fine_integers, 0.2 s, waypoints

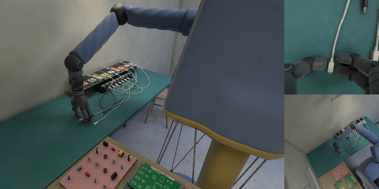R 655 183 2, -1 1 -100, -99 11 1, 19, tips 0 -22 158, 15 20 160, -15 20 160. Base. Camera -7 686 629, 40 -77 -49, -87 -49 5
65492,18285,203,-20924,23413,155,1891,0,-2161,15831,1517,1963,15988,-1517,1998,16001,0,0,0

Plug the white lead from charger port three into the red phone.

65492,18285,-197,-20956,23431,50,705,0,-1613,15817,1517,1172,15972,-1517,1195,15992,10,-2,0
